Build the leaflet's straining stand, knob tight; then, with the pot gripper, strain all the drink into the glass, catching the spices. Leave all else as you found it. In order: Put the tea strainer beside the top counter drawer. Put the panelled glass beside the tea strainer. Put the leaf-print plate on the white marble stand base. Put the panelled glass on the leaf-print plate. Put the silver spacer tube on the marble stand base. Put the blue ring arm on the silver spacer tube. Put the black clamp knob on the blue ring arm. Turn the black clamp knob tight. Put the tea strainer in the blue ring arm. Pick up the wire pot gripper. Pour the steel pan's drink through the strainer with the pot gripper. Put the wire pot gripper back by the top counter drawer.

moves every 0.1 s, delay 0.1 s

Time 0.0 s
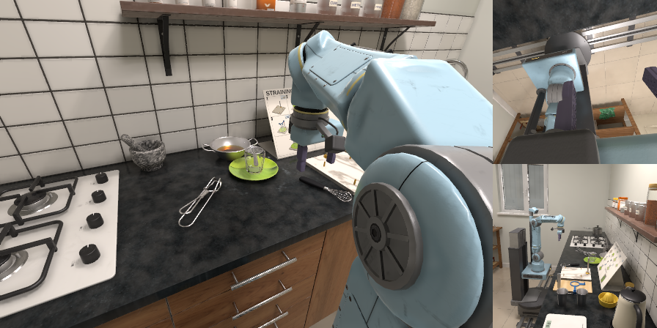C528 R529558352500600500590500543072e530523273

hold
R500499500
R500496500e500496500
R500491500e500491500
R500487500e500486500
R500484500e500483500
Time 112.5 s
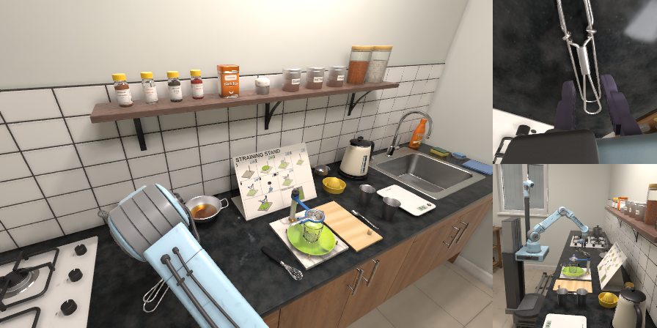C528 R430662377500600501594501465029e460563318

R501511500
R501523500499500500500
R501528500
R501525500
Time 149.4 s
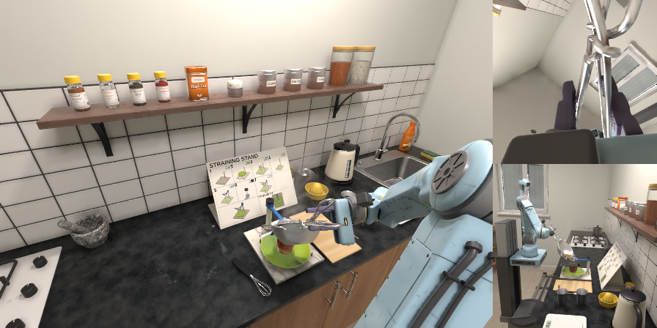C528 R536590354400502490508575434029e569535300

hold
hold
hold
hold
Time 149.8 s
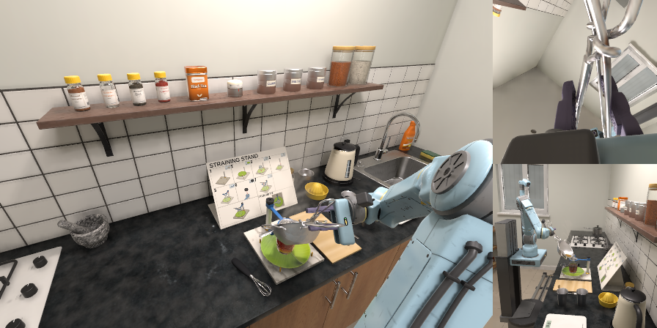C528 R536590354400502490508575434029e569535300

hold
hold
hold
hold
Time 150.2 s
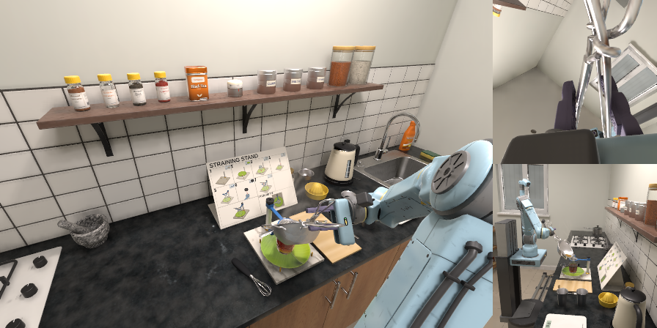C528 R536590354400502490508575434029e569535300

hold
hold
hold
hold
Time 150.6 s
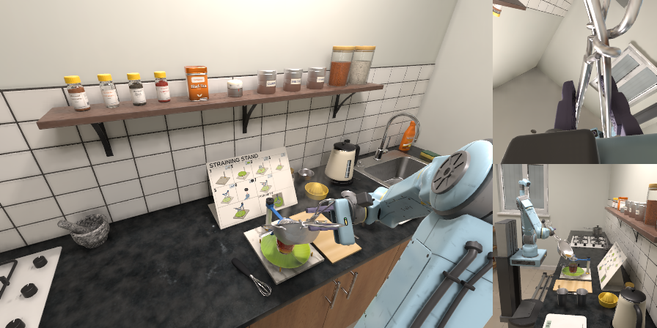C528 R536590354400502490508575434029e569535300

hold
hold
hold
hold
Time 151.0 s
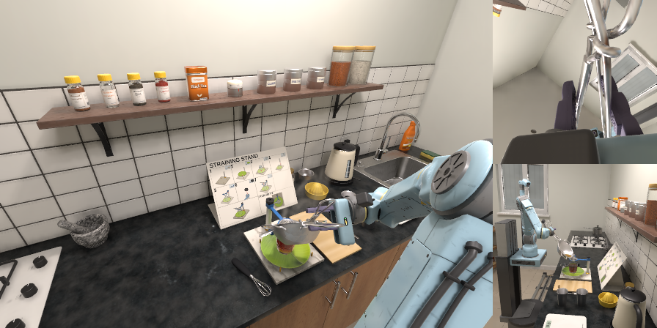C528 R536590354400502490508575434029e569535300

hold
hold
hold
hold
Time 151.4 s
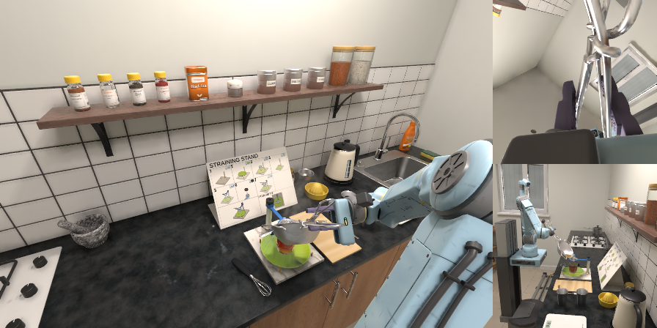C528 R536590354400502490508575434029e569535300

hold
hold
hold
hold
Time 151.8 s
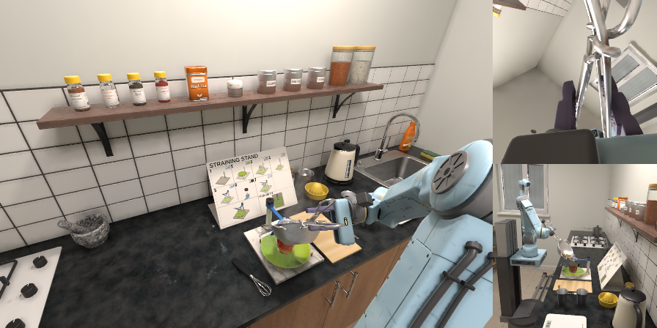C528 R536590354400502490508575434029e569535300

hold
hold
hold
hold
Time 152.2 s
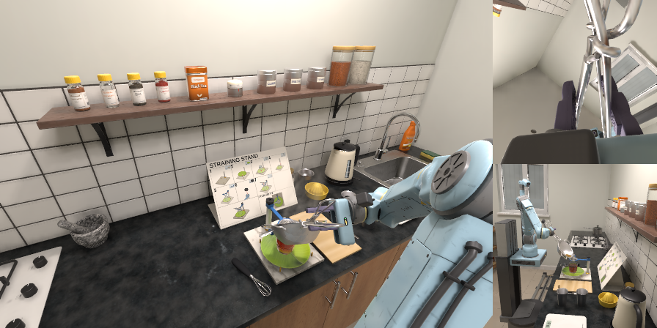C528 R536590354400502490508575434029e569535300

hold
hold
hold
hold
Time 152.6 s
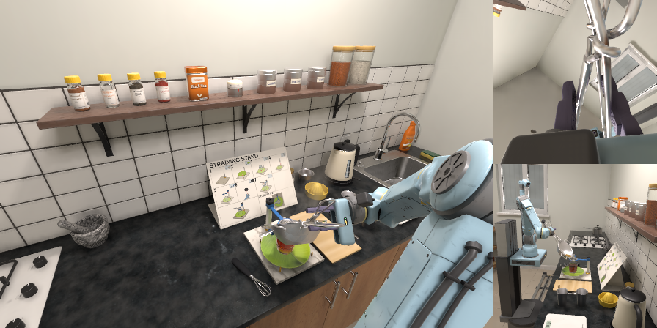C528 R536590354400502490508575434029e569535300

hold
hold
hold
hold
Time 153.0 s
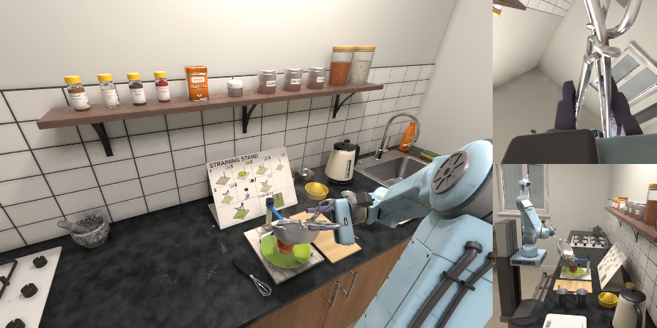C528 R536590354400502490508575434029e569535300

hold
hold
hold
hold
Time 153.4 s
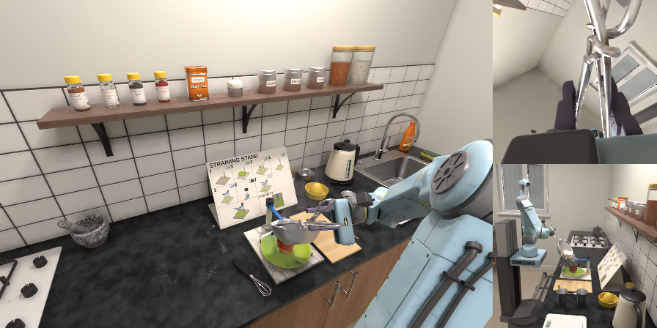C528 R536590354400502490508575434029e569535300

hold
hold
hold
hold
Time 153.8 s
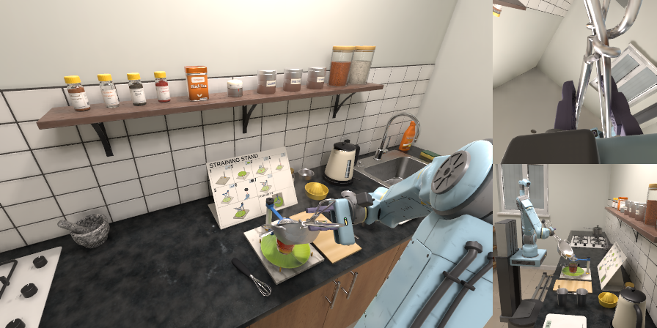C528 R536590354400502490508575434029e569535300

hold
hold
hold
hold
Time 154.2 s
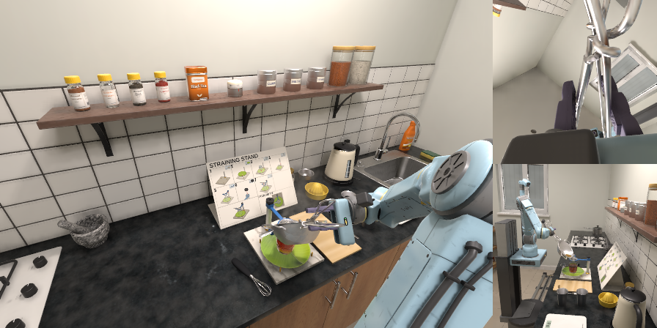C528 R536590354400502490508575434029e569535300

hold
hold
hold
hold
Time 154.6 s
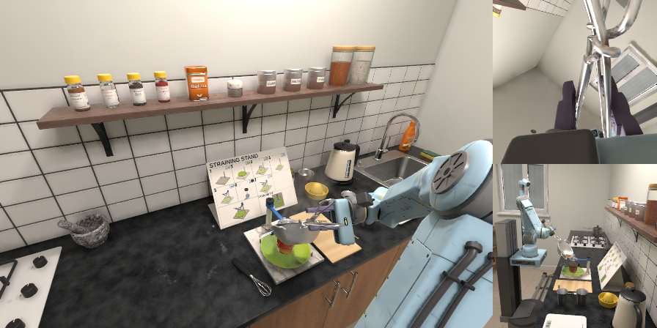C528 R536590354400502490508575434029e569535300

hold
hold
hold
hold
